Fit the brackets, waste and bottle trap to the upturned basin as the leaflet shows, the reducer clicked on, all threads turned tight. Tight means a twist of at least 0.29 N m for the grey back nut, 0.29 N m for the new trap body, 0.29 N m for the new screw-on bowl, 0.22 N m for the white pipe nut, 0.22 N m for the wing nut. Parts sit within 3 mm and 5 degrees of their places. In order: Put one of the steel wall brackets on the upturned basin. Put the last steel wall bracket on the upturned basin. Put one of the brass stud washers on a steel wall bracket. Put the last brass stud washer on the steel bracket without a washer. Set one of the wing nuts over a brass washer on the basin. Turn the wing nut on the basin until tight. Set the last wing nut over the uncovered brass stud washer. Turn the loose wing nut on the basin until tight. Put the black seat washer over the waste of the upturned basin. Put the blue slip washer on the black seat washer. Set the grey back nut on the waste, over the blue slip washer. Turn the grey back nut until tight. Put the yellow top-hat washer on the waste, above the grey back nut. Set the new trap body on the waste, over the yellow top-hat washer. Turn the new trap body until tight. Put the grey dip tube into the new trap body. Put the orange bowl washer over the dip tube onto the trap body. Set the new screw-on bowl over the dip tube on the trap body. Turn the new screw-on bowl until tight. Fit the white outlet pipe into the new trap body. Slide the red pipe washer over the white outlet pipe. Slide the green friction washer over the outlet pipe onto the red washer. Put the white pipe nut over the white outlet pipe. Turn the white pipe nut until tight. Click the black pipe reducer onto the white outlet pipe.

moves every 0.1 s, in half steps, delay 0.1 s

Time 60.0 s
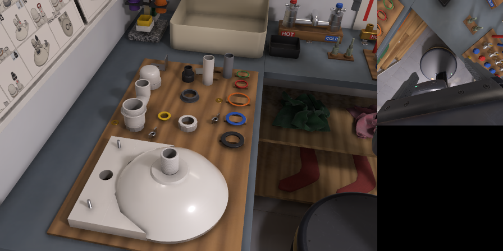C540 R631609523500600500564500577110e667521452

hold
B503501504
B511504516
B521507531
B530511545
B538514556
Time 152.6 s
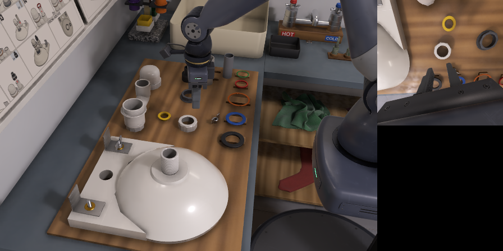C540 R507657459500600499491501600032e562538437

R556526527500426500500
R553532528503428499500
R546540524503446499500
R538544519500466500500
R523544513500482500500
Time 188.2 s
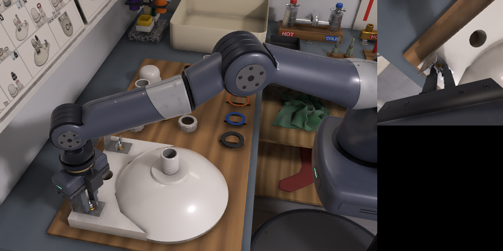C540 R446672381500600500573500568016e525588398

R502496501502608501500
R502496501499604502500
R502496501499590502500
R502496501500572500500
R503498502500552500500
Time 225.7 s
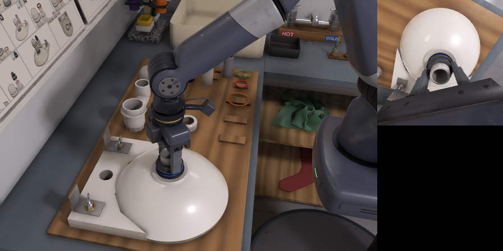C540 R490654397500600500540500408053e555541408

hold
hold
R501498503500500500510
hold
R502500501
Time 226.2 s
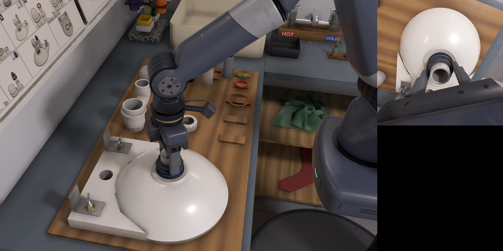C540 R490654398500600500536500407062e555541408

hold
R502498501500474500500
R502498501500430500500
R502498501500400500500
R502498501499390502500
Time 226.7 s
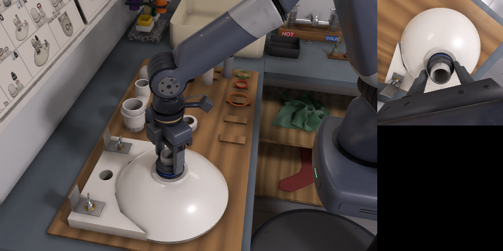C540 R490654398501600500573500431063e555541408

R502498501499390502500
R502498501500390500500
R502500501500390500500
R502500501500390500500
R503498502500388500500
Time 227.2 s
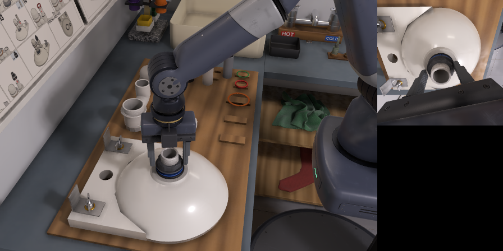C540 R490654398500600500596500528063e555541408

R502498501500388500500
R502498501500390500500
R502498501500390500500
R502498501500388500500
R502498501500388500500
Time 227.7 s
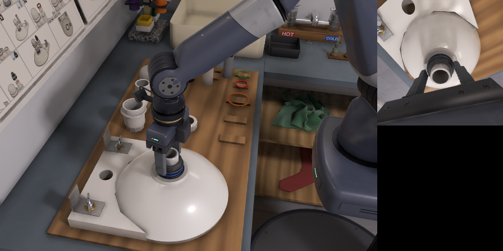C540 R490654398500600500534500594063e555541408

R502500501500388500500
R502500501500388500500
R502498501500390500500
R502498501500390500500
R502498501500390500500
